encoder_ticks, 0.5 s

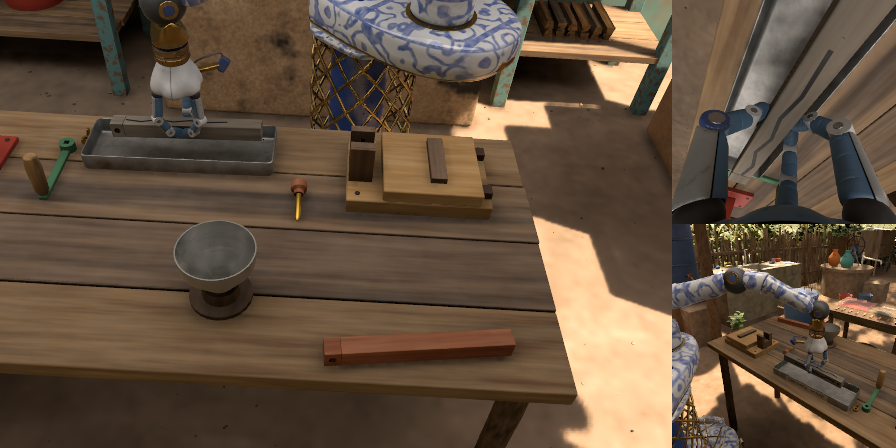R joints 90 67 -25 49 25 68 -65, -51 -619 831, 0 1 -100, 70 -71 0, 20, tips 0 -26 146, 5 13 140, -5 13 140. Torso joints 515. Base. Camera 796 -1110 1543, -47 52 -71, 71 71 5
3076,2815,1763,2602,2332,2827,1308,20,0,-26,146,5,13,140,-5,13,140,515,0,0,2048

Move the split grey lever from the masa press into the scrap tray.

3083,2833,1765,2584,2333,2826,1308,30,0,17,116,-23,-13,108,23,-13,108,515,0,0,2048
